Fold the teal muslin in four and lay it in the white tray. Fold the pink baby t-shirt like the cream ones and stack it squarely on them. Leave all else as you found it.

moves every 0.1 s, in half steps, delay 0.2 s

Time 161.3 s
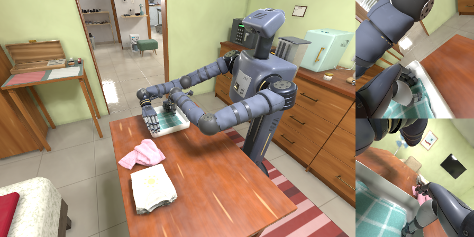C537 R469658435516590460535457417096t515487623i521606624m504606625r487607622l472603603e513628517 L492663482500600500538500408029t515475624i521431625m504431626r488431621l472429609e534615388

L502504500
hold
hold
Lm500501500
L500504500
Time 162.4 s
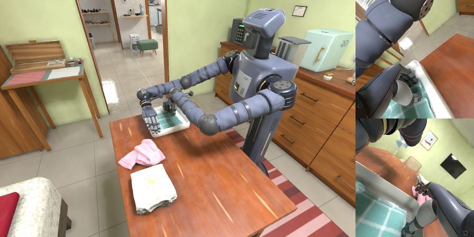C537 R470658433516590460535457417096t515487623i521606624m504606625r487607622l472603603e513628517 L492664482500600500538500408028t515475624i521432625m504432625r488431621l472429609e535616388

R507502485
R505502485 L500506500500500500500
R505502485 L500508500
R507502487 Li501500500m500499499
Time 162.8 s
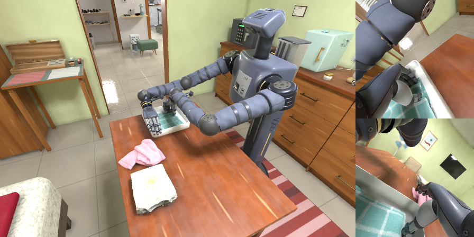C537 R471658431517590459534456417096t515487623i521606624m504606625r487607622l472603603e514629516 L492664482500600500538500408028t515475624i521432625m504432625r488431621l472429609e535616388

R507502487 Lm500499500
R505502487
R505502487
R502502488
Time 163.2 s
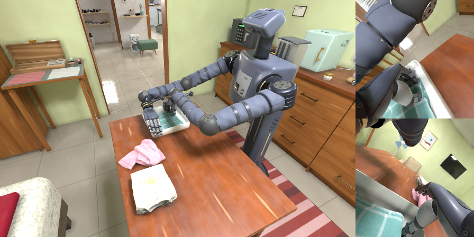C537 R473658428517590459534456417096t515487623i521606624m504606625r487607622l472603603e514629514 L492664482500600500538500408028t515475624i521432625m504432625r488431621l472429609e535616388

R502502490
R501502494
Li499500500
Lm499499501
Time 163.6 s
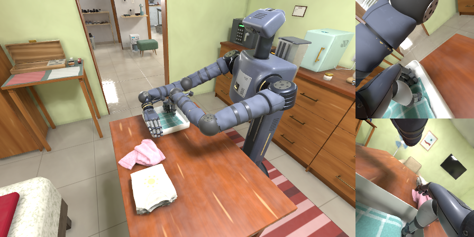C537 R474658426517590459534456417096t515487623i521606624m504606625r487607622l472603603e514629513 L492664482500600500538500408028t515475624i522432625m504432625r488431621l472429609e535616388

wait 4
Lm501498501
hold
Li501499501
hold
hold
Lt500499501
hold
hold
Li500499500
Lm499499500
